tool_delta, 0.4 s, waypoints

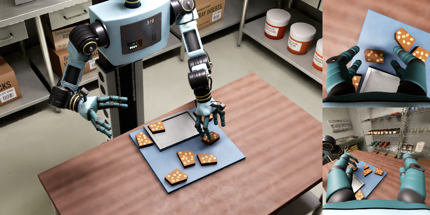R -149 969 977, 94 7 -34, -35 11 -93, 112, tips 19 -66 131, 19 66 131, -19 66 131, -19 -66 131. L 210 1150 1092, 30 92 -27, -67 -1 -74, 72, tips 19 45 131, 19 -44 131, -19 -45 131, -19 44 131. Base. Camera 1236, 0 69 73, 100 -1 0

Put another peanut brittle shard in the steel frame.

R500500501500500500500 L501491522506500488501t500500500i500500500m500500500r500500500 B500500500
